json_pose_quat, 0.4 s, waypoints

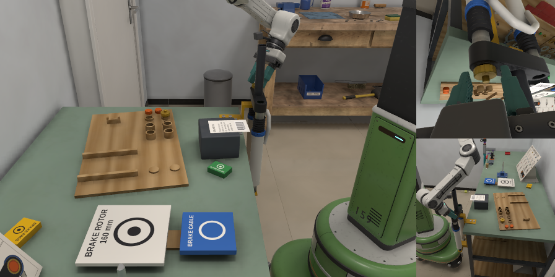R 187 -419 114, 56 15 -82, -26 97 0, 41. Base. Camera 840 590 558, -36 -79 -49, -91 42 0
{"arm": {"position": [0.187, -0.419, 0.114], "rotation": [0.299, -0.126, 0.945, 0.040], "gripper": 0.041}, "base": [0.000, 0.000, 0.000]}

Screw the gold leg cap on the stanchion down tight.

{"arm": {"position": [0.189, -0.419, 0.114], "rotation": [0.255, -0.514, 0.803, 0.164]}}
